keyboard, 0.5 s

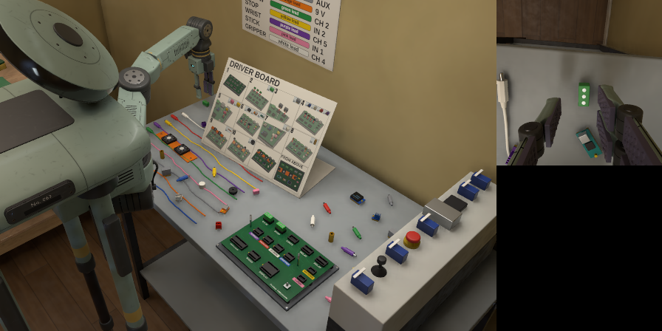R -168 929 1563, 0 100 -1, 70 1 72, 35. Base. Camera 995, 0 63 77, 100 0 0

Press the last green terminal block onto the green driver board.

> d1 f6 w1
